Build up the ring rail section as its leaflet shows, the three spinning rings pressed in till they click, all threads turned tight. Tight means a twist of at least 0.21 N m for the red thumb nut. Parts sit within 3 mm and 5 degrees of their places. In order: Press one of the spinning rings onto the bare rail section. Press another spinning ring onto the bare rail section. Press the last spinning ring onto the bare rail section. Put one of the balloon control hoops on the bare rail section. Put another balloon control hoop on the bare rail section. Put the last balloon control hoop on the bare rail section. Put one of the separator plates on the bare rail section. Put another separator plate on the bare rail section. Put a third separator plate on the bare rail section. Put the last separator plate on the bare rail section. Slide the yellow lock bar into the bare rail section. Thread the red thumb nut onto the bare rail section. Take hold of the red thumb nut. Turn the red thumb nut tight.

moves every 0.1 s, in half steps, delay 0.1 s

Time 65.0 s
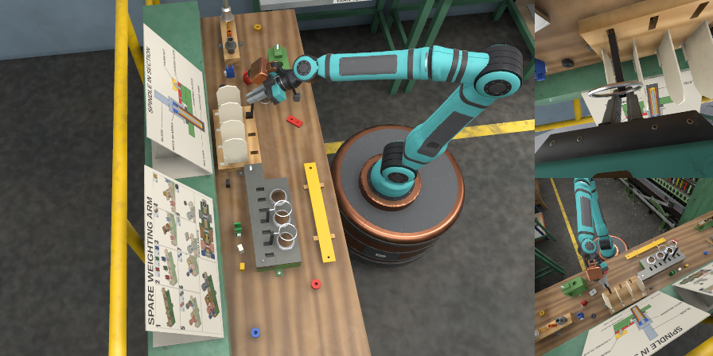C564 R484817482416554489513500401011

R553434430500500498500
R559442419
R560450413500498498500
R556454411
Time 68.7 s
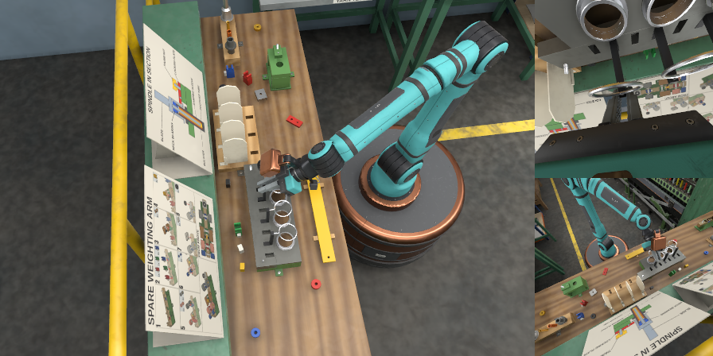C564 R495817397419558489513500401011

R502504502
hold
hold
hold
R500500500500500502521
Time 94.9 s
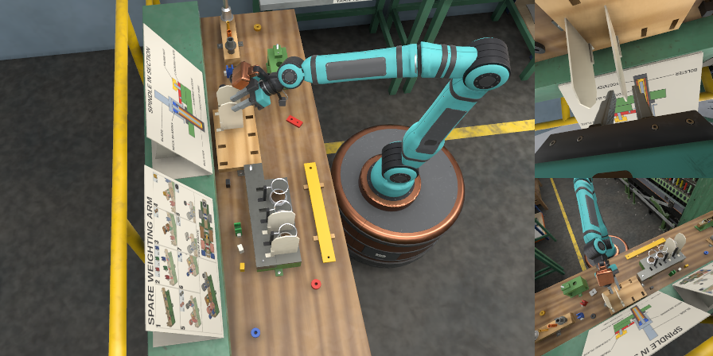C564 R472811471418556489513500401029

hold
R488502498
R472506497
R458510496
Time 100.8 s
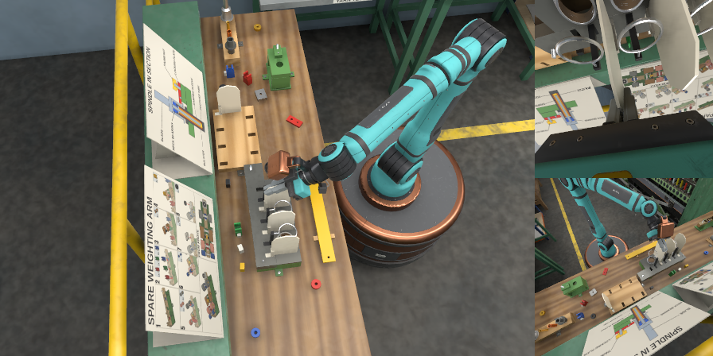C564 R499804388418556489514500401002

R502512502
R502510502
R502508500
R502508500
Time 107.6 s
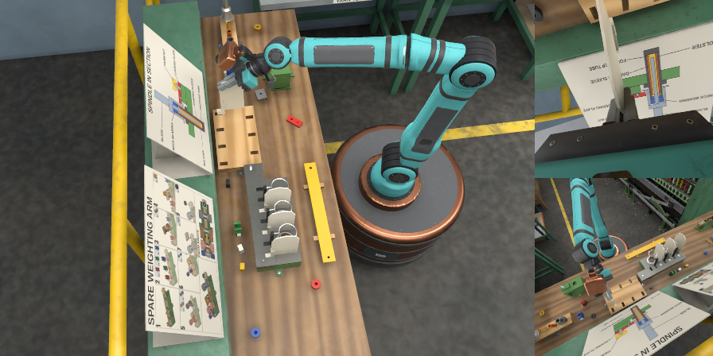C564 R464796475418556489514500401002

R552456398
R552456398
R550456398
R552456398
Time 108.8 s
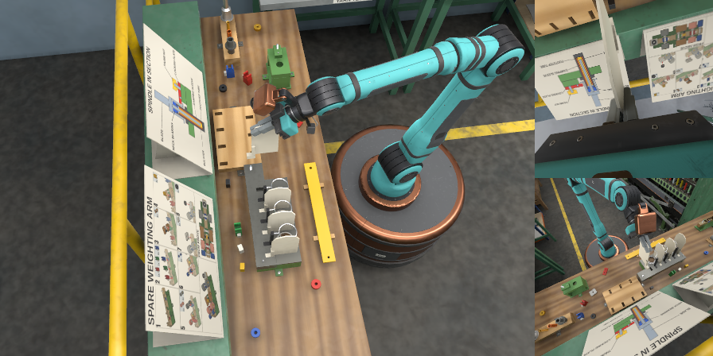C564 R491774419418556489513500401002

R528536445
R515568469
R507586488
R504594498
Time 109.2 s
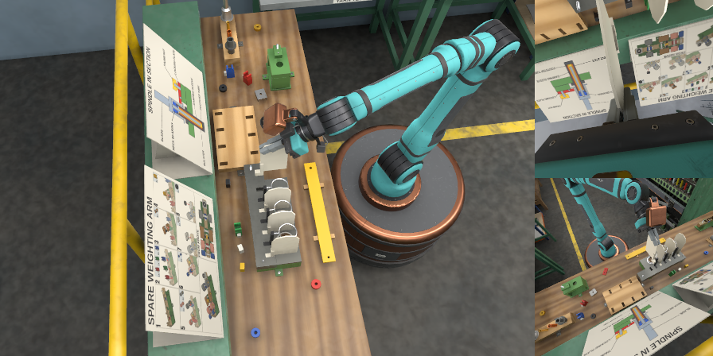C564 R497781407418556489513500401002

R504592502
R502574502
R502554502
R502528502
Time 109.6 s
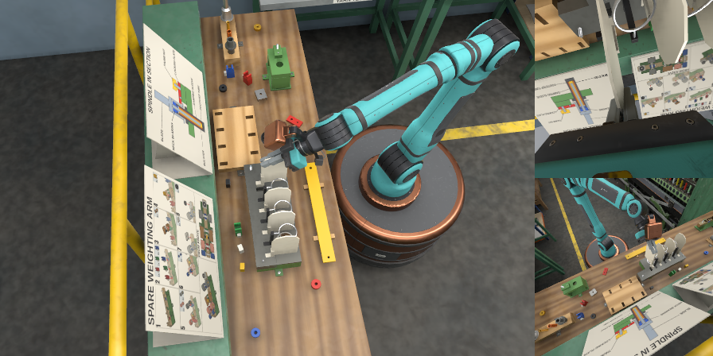C564 R497796407418556489514500401002

hold
hold
hold
R502498500
R502502500
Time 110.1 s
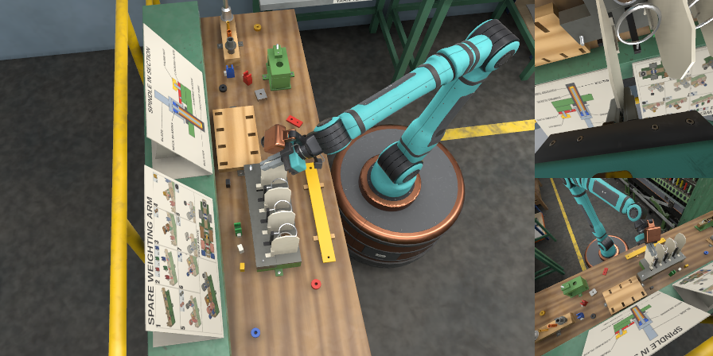C564 R497800407418556489514500401002

R502506500
R502510500
R502512500
R502512502
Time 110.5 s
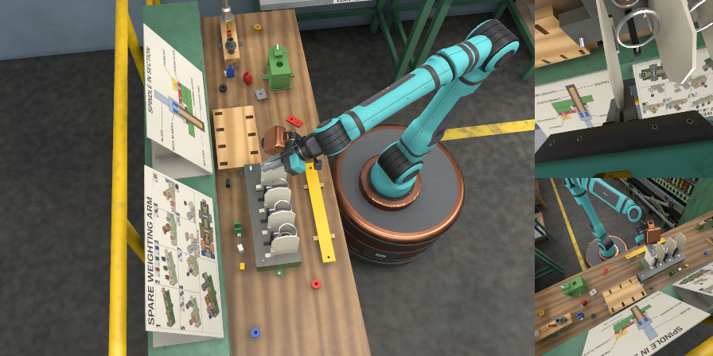C564 R497802407418556489514500401002

R502510502
R502510502
R502510502
R502510500
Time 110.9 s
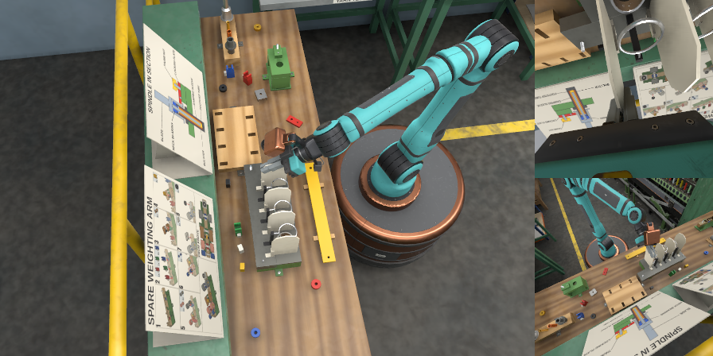C564 R497804407418556489514500401002

R502510500
R502510500
R502508502
hold
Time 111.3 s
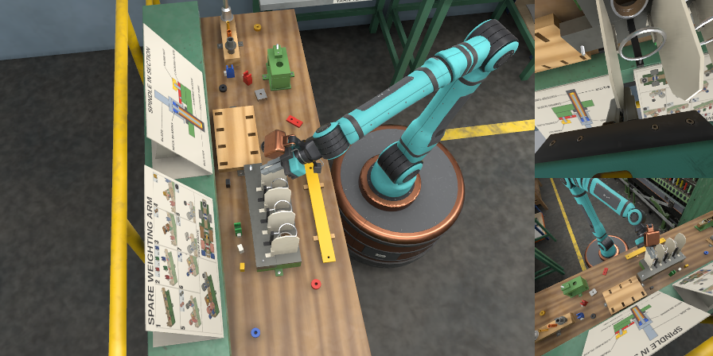C564 R497807407418556489514500401002

hold
hold
R502498500500500500527
hold
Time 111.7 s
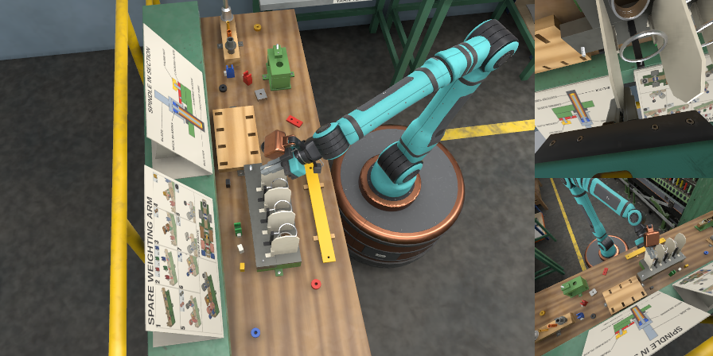C564 R497807407418556489514500401013

hold
R502496502
hold
hold
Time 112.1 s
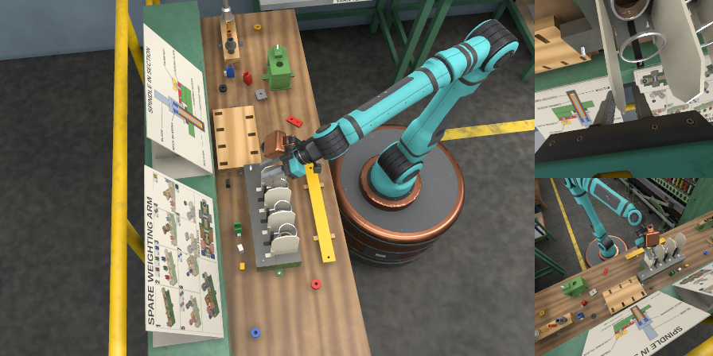C564 R497807407418556489514500401029

hold
R510476502
R518452503500502498532
R530430505500506496500
R536428509500510492500
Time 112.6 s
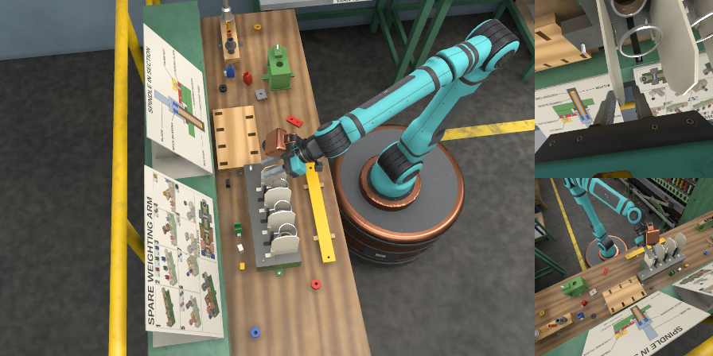C564 R498803407418557489513500401038

R543444510501518486500
R545464511501526480500
R545478512500532476500
R548484513499534476500
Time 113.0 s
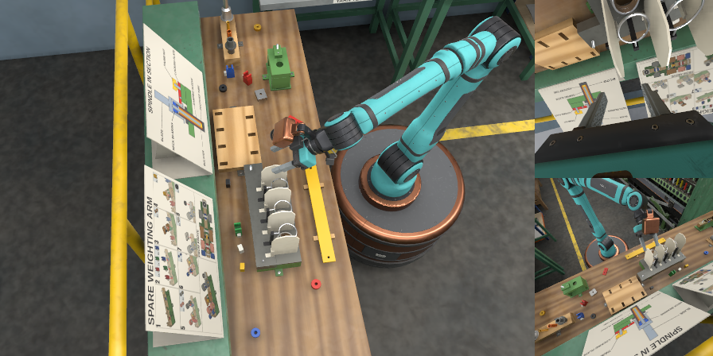C564 R506793409423563498502500400061

R549486513498536476500
R550488513496536476500
R550494512496534474500
R550500510495534474500
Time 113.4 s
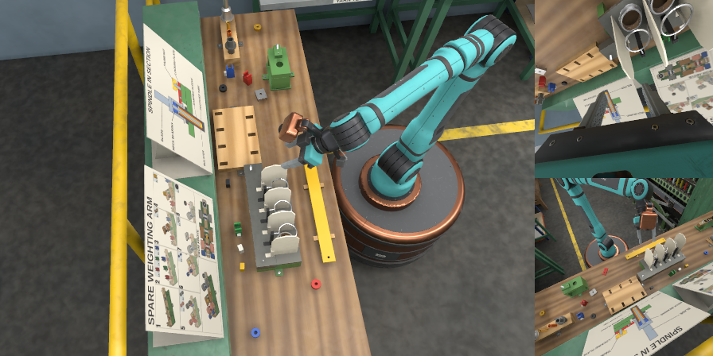C564 R515790411435575513480499402061

R545512510492534475500
R539524508491536476500
R533534507490536476500
R528538504489534478500
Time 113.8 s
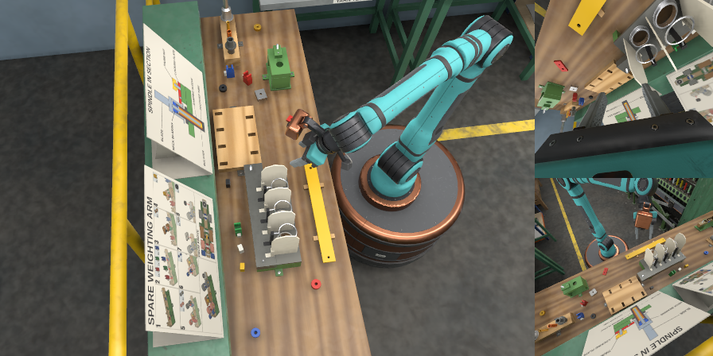C564 R523792412451585521458499409061

R527538504488534479500
R526538505486534478500
R527540504485534479500
R525542501484534482500
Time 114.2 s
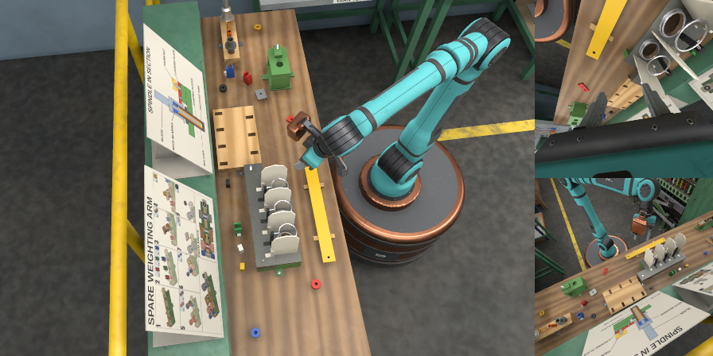C564 R528800413469592523439500421061

R524542501483534483500
R524542500481534483500
R521540499480534484500
R521540498481534486500
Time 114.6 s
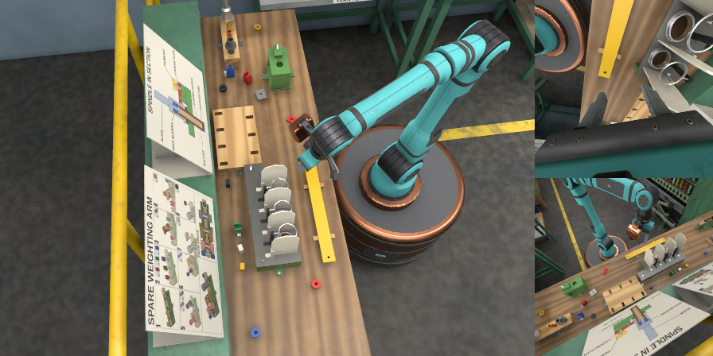C564 R533808413485597517423500437061

R521542497480532487500
R520542498479532488500
R519542499476534489500
R519542498476534491500
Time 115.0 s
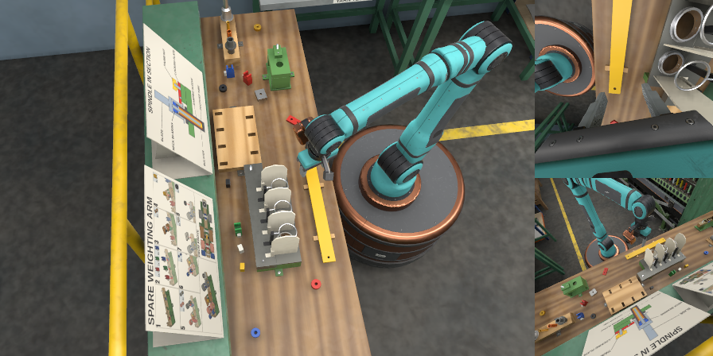C564 R536816413497600506411500455061

R518546499477534493500
R516552502477532494500
R513564512480528496500
R509572521484522498500
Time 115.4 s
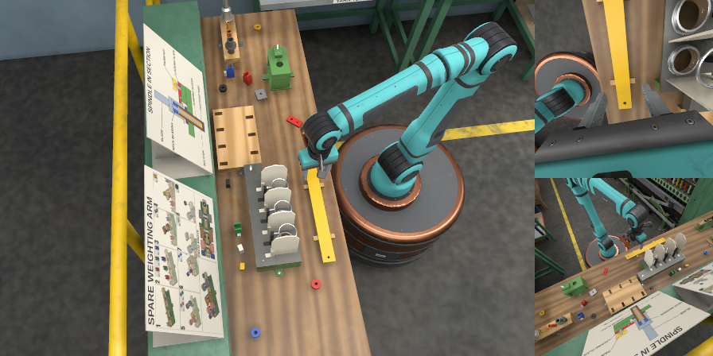C564 R540827412502599488402500479061

R503566523490512498500
R500552520496504499500
R500528514
hold
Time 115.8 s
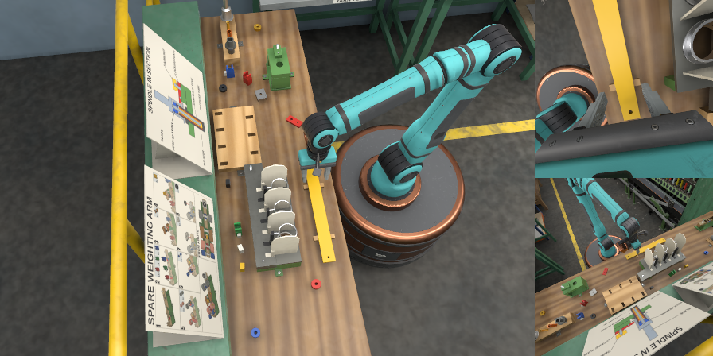C564 R540839416503598482401500487061

hold
hold
R502516500
R502534502
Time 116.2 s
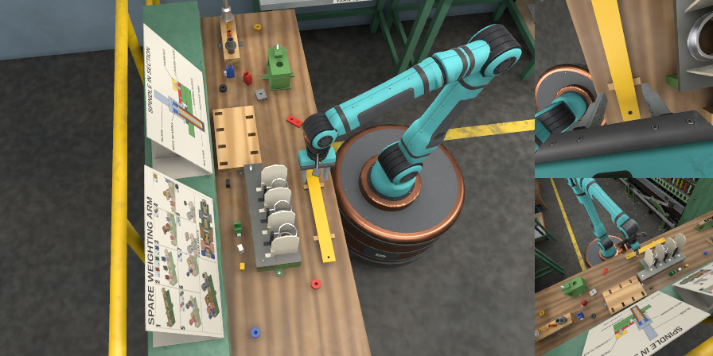C564 R540840417502598483401500486061

R502544502
R502536500
R502524500
R502510500
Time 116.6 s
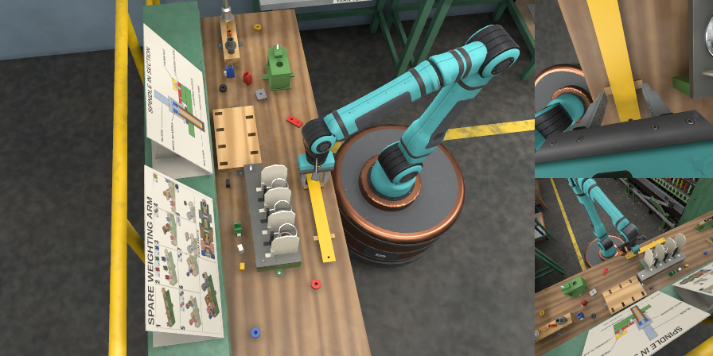C564 R540848417503598483401500486061

hold
hold
R502498500500502500460
R502498500500502500460
R502498500500500500460
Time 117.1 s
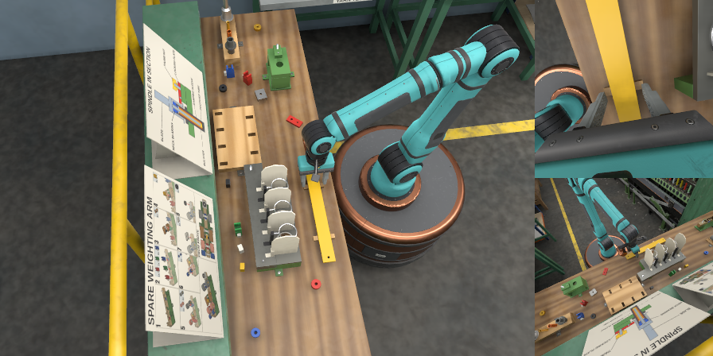C564 R540849417502598483401500487045

R500498502500500500461
hold
hold
R502498500
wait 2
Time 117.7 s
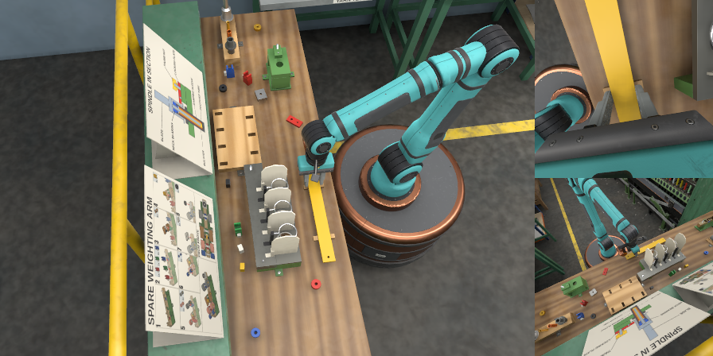C564 R540849417502599483401500487039

R502474500
R502446500
R502410500
R502388500
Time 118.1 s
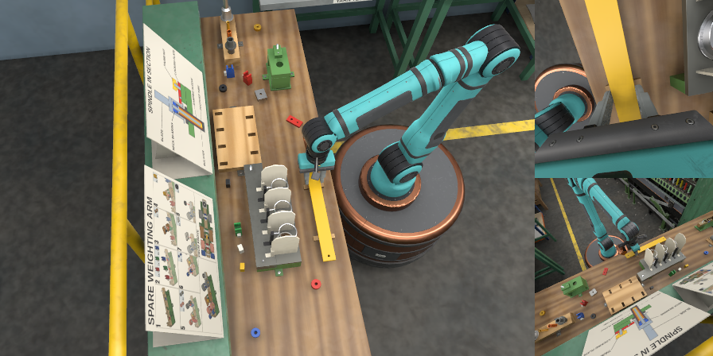C564 R540840417502599484401500487039

R500374500
R500370500
R500370500
R498370500
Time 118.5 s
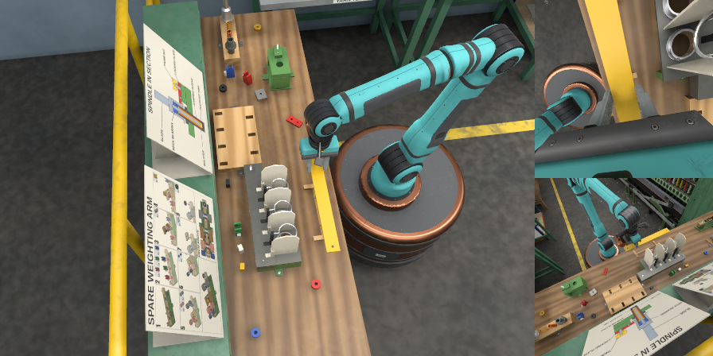C564 R540820417502599484401500487039

R490372498
R480376497
R460382495
R440394494
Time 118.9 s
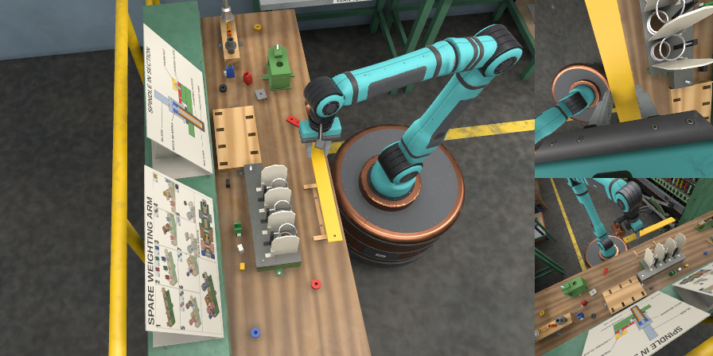C564 R537796417502599484401500487039

R415416490
R397438487
R385464485
R379488486498500502500
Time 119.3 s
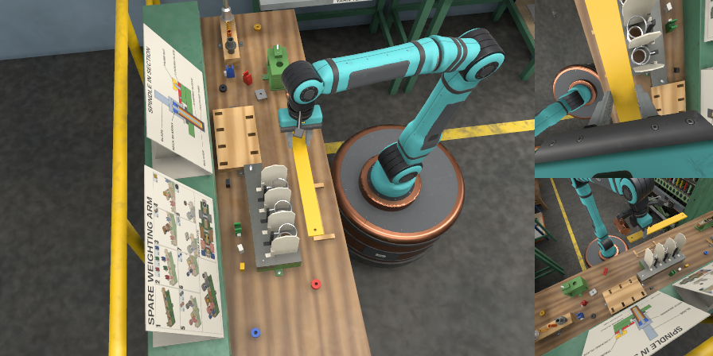C564 R520781414503599484401501487039

R381514486
R389536487
R405564488
R423586489
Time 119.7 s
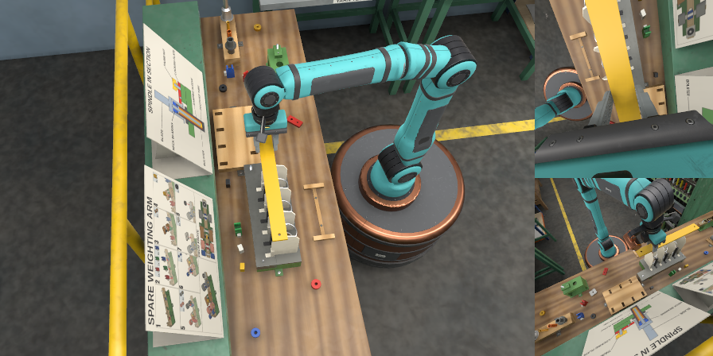C564 R497785412502599484401500487039

R446606493
R466614496
R486618498
R498616498
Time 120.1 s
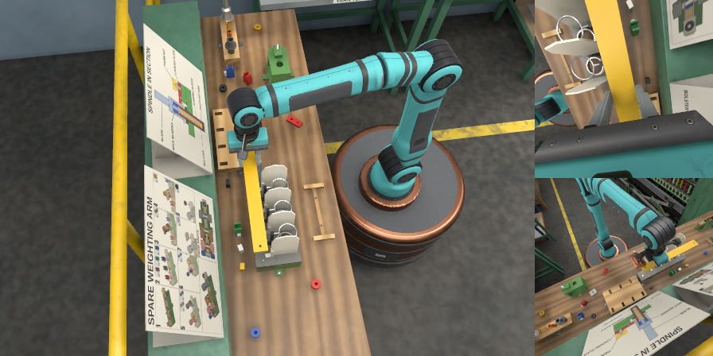C564 R487805411502599484401500487039

R508604499
R514590502
R516568503
R514550502
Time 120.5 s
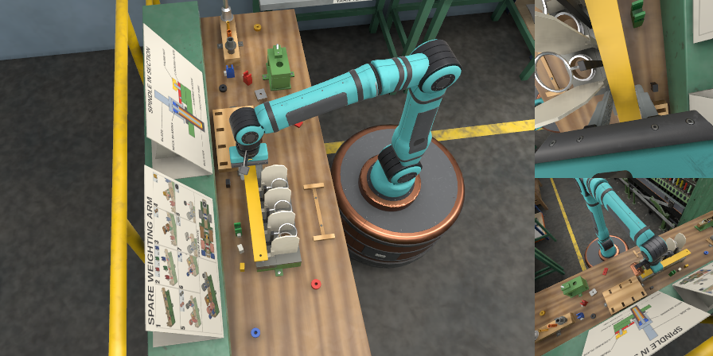C564 R488826411502599484401500487039

R508526499
hold
hold
R502496500496500499500
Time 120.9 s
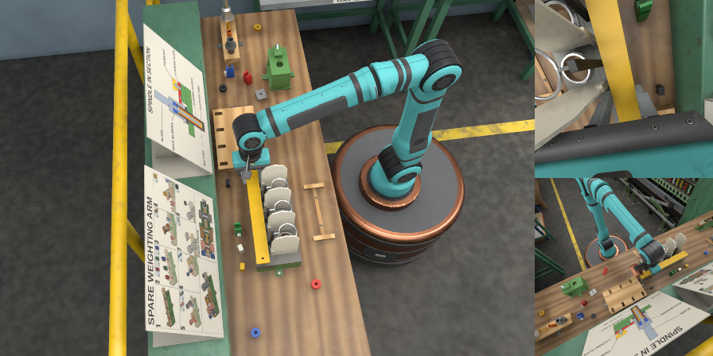C564 R489831411502599484401500487039

hold
hold
hold
R504498501496500499500
R504502501
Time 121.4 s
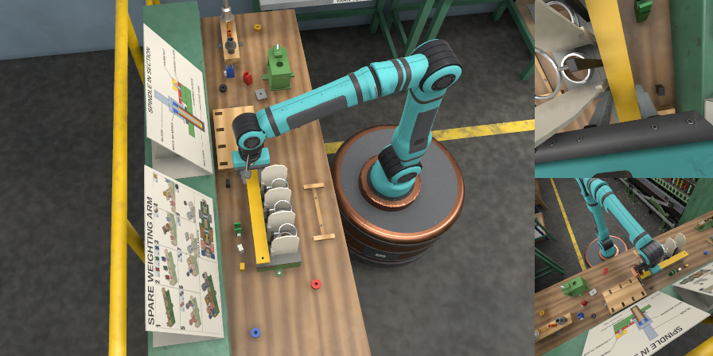C564 R489831411502598483401500487039

R502506498496498499500
R502508498
R502508498
R502506500
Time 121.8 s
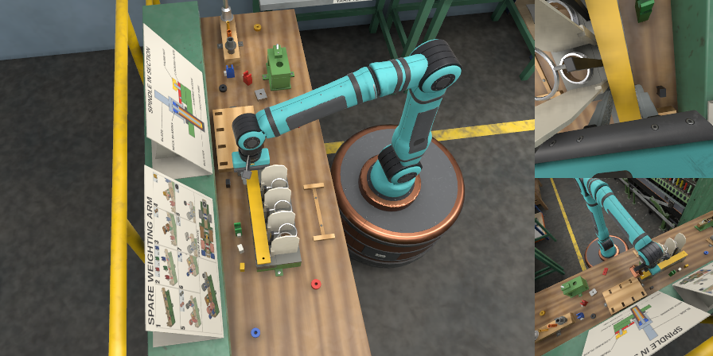C564 R489833411503598482401500486039

R502504500
R502502502
R502500500
hold
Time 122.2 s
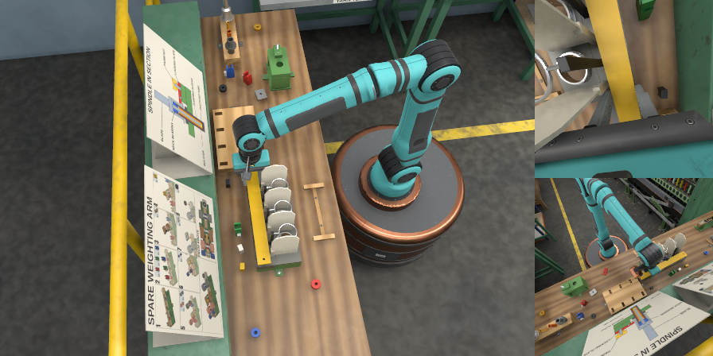C564 R489835411503598481401500486039

R502498500
R502500500
R502500500500502500500
hold
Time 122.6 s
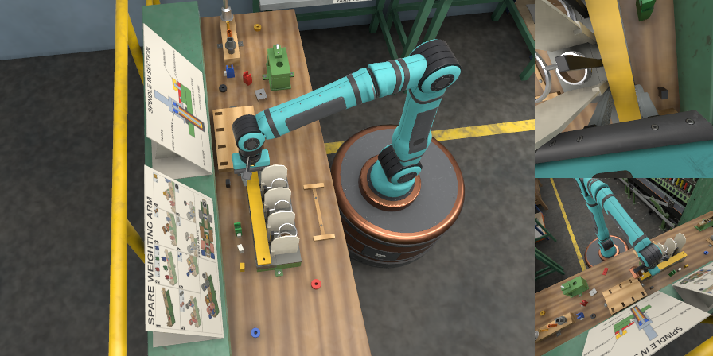C564 R489835411503598481401500486039

R502500500
R502500500
hold
hold
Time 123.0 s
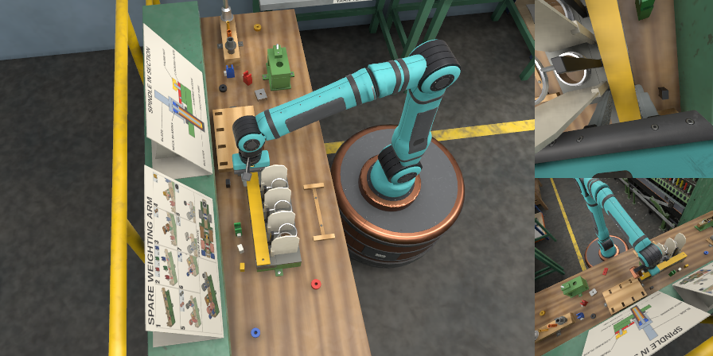C564 R489836411503598482401500487039

hold
R502498500
R502502500
R502506500
R502506500
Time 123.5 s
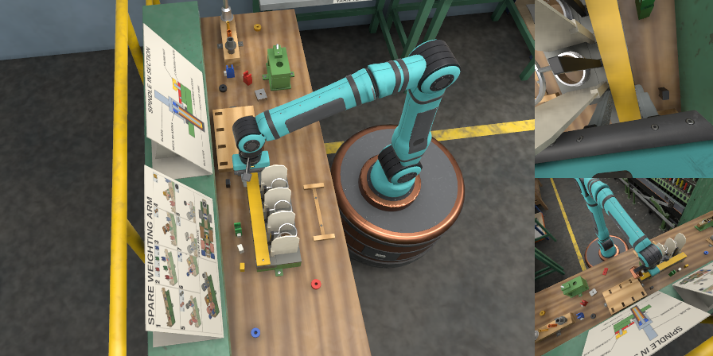C564 R489837411503598482401500487039

hold
R502500500
hold
hold
R502498500500500500512
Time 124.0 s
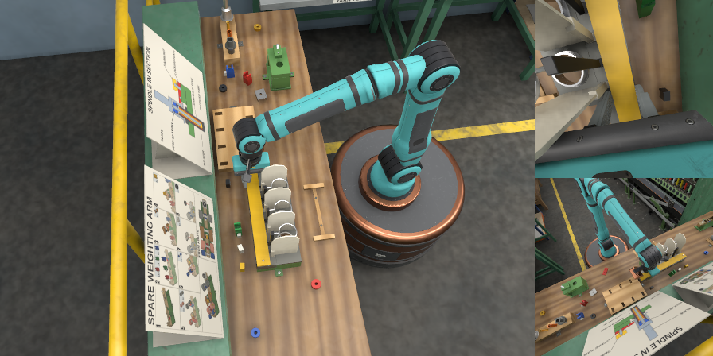C564 R489838411503598482401500487039

hold
hold
hold
hold
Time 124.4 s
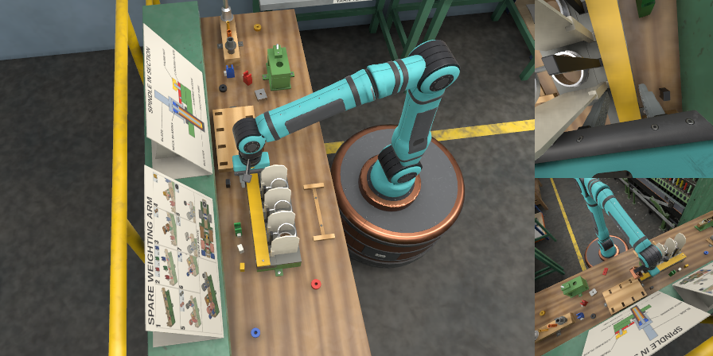C564 R489838411503598482401500487051

hold
hold
R501474504
R501446508500498502500
R502412511500494502500
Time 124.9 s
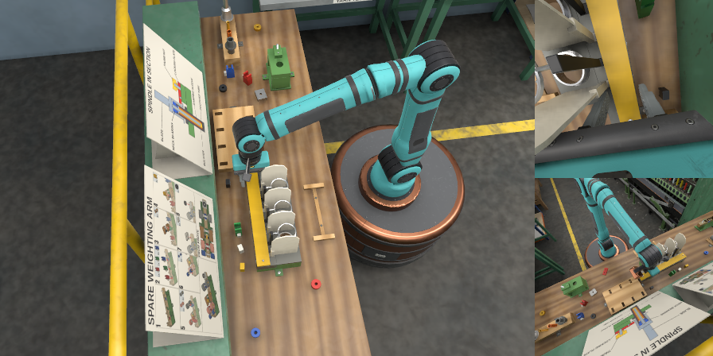C564 R489835411503598482401500487051

R502392511500488500500
R503380507500480500500
R502376502502472500500
R505374495502468500500
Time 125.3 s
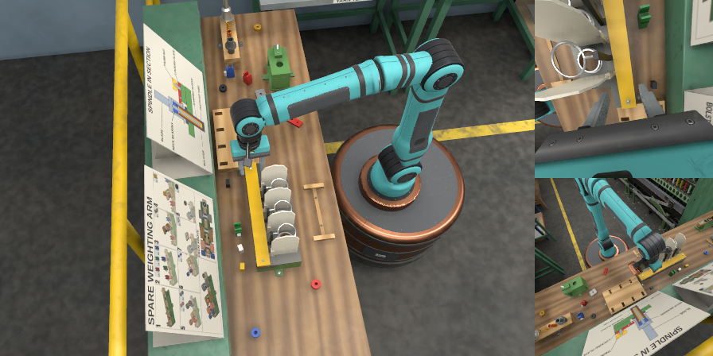C564 R489812413504598483403499475051

R510376486502466501500
R520380473500462500500
R529386458502460501500
R539402439502458501500
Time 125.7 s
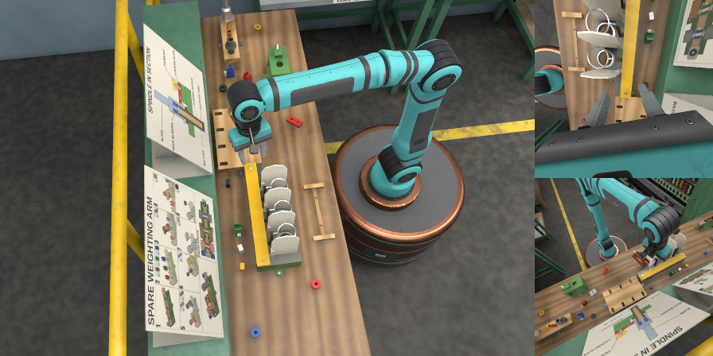C564 R492789409508599485412499452051

R551420421502458501500
R559444407500460500500
R565462398500462500500
R565480395500464500500
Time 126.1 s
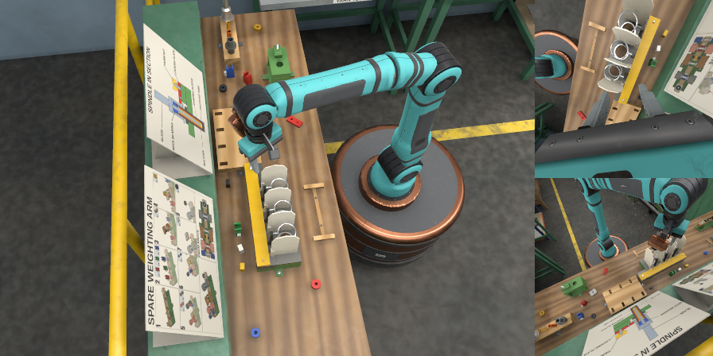C564 R500778395510599488426500433051

R568492392500466500500
R567498391500468500500
R568500392500470500500
R567500393500470500500
